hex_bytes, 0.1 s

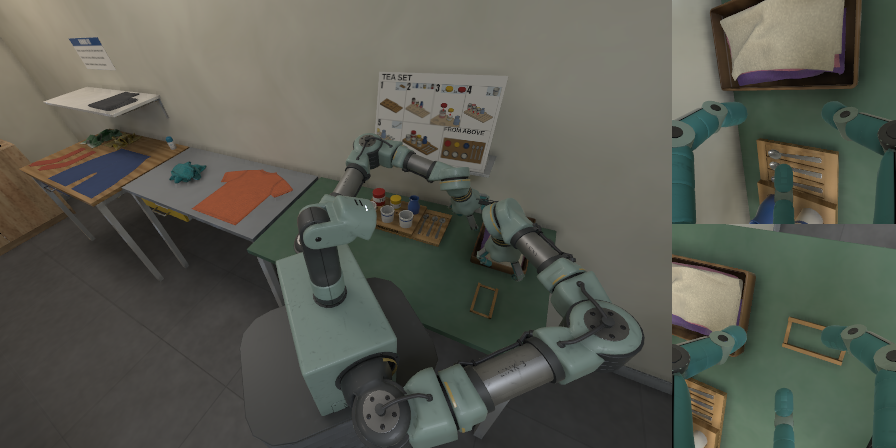R 399 709 566, 32 93 19, -70 37 -61, 70, tips 0 -43 147, 37 21 146, -37 21 146. L 378 709 780, 44 86 27, -6 33 -94, 70, tips 0 43 147, 37 -22 147, -37 -22 146. Base. Camera 892, -8 66 75, 99 13 0

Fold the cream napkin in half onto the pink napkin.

84C8377BB7D77F68147288007F08008008008007EC8098007B282D78E7DD7DA81D72F80081180080E7F68007EF7FD800800800800
